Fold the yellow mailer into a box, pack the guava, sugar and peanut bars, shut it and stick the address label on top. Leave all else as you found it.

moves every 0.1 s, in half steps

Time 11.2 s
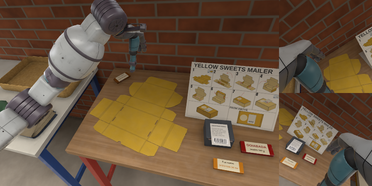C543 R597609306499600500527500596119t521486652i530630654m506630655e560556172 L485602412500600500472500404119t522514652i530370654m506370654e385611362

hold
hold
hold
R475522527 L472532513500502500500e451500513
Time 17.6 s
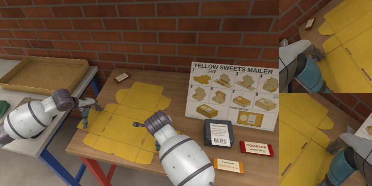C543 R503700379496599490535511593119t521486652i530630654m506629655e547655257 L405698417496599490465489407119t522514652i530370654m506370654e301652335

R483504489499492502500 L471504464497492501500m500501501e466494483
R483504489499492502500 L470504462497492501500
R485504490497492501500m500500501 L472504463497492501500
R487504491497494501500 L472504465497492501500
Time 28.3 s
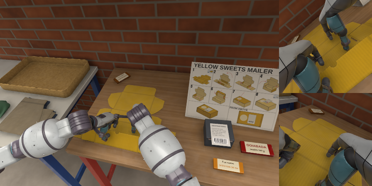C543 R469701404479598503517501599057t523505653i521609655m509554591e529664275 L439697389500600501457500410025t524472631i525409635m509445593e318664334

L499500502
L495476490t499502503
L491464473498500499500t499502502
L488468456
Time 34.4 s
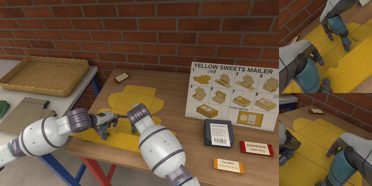C543 R469701404479598503517501599057t523505653i521609655m509554591e529664275 L438695389500600500455499411026t524473635i525409635m509445593e317663335

L491472477
L491480466e481494497
L489492457t500499499
L487504454
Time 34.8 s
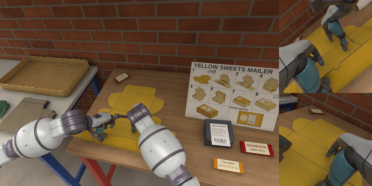C543 R469701404479598503517500599057t523504653i521608655m509554591e529664275 L436690383500600501455501411024t523472635i525409635m509445593e314662334

L487512454t501501498
L481516459t501502499
L475518465
L476516475t500502500
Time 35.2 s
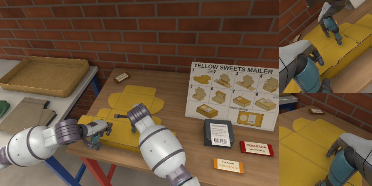C543 R469701404479598503517500599057t523504653i521608655m509554591e529664275 L432692373500600501455501411025t524473634i525409635m509445593e308664330

hold
L498506503
hold
hold
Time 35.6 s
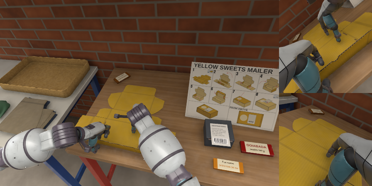C543 R469701404479598503517500599057t523504653i521608655m509554591e529664275 L430692371500600500455500411026t524474634i525409635m509445593e306664329

hold
L512504518
L521502530e521494516
L526502538e523492520
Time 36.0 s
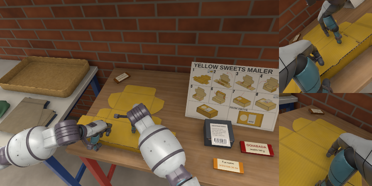C543 R469701404479598503517500599057t523504653i521609655m509554591e529664275 L432692374500600500455500411026t524474634i525409635m509445593e309664330

L519504536
L514506533
L508504529
L506504520
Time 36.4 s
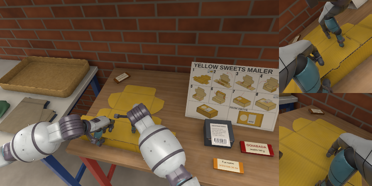C543 R469701404479598503517500599057t523504653i521608655m509554591e529664275 L435692380500600500455500411027t524475634i525409635m509445593e312663333

Lt500500499
L501506503
L498506499
L498506496
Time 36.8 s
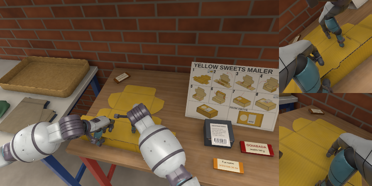C543 R469701404479598503517500599057t523504653i521609655m509554591e529664275 L435692379500600500455500411027t524475633i525409635m509445593e312663332

L499504494
L500506496
L499506497
L498506496
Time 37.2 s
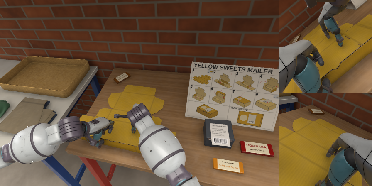C543 R469701404479598503517500599057t523504653i521608655m509554591e529664275 L434692377500600500455500411027t524475633i525409635m509445593e311663332

L498506496
L493506493
L488506490
L484506487
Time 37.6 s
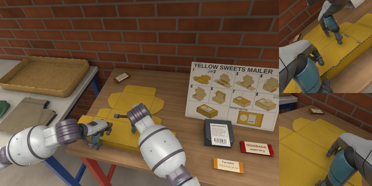C543 R469701404479598503517500599057t523504653i521609655m509554591e529664275 L432692374500600500455500411027t524475633i525409635m509445593e309663330

L487508491
L492506497
L499506502
hold
hold
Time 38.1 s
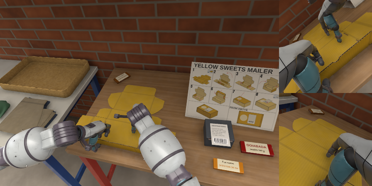C543 R469701404479598503517500599057t523504653i521609655m509554591e529664275 L430692373500600500455500411027t524475633i525409635m509445593e307663329

hold
hold
L522504517
L542502532
L542498546e542494527
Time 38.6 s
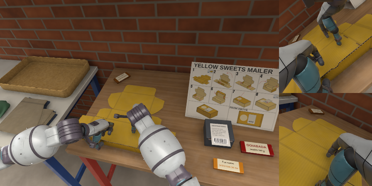C543 R469701404479598503517500599057t523504653i521609655m509554591e529664275 L434692375500600500455500411027t524475633i525409635m509445593e311664331

L528496556e529486526
L519500562t500500501e524488522
L519508562e522494517
L517520559t500499500
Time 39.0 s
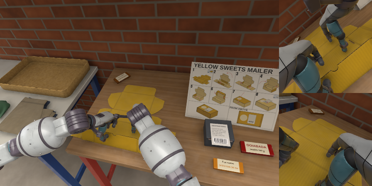C543 R469701404479598503517500599057t523504653i521609655m509554591e529664275 L439692387500600500455500411028t524475634i525409635m509445593e317662336

L515526550
L510534535
L506534520
L503528514t500498499
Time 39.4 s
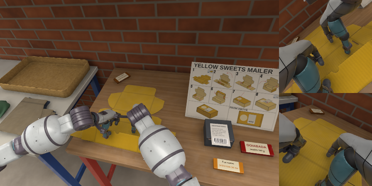C543 R469701404479598503517501599056t523506654i521610655m509554591e529664275 L441695392500600500455500411028t524475633i525409635m509445593e320662336

Lt499497500
hold
hold
hold
hold
Lt500497501
hold
Lt500496501
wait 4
Lt500495501
hold
hold
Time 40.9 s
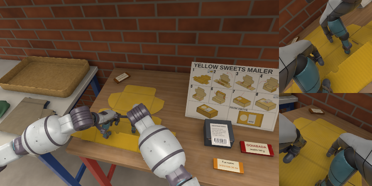C543 R469701404479598503517501599056t523506654i521610655m509554591e529664275 L441695392500600500455500411028t524475633i525409635m509445593e320662336

hold
hold
Lt500494501
hold
hold
hold
hold
Lt501493501
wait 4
Lt501492501
hold
hold
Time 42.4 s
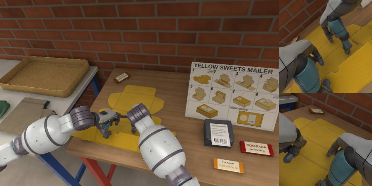C543 R469701404479598503517501599056t523506654i521610655m509554591e529664275 L441695392500600500455500411028t524475633i525409635m509445593e320662336

hold
hold
Lt501491500
hold
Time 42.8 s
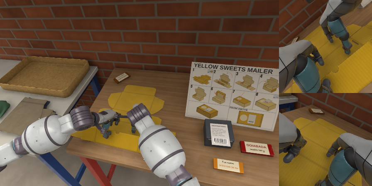C543 R469701404479598503517501599056t523506653i521610655m509554591e529664275 L441695392500600500455500411028t524475633i525409635m509445593e320662336

hold
Lt501491500
hold
hold
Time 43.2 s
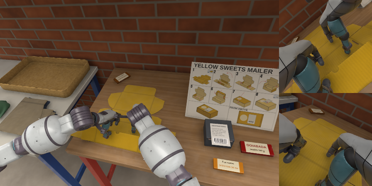C543 R469701404479598503517501599056t523506653i521610655m509554591e529664275 L441696392500600500455500411027t524475633i525409635m509445593e320662336

Lt501490500
hold
hold
hold
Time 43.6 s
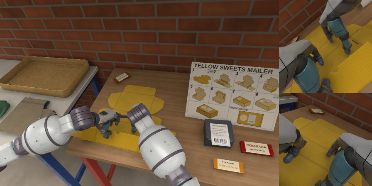C543 R469701404479598503517501599056t523506653i521610655m509554591e529664275 L441696392500600500455500411026t524474633i525409635m509445593e320662336

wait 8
Lt502491500
hold
hold
hold
L499500502t501492500
L495484492
L490476479t501493499
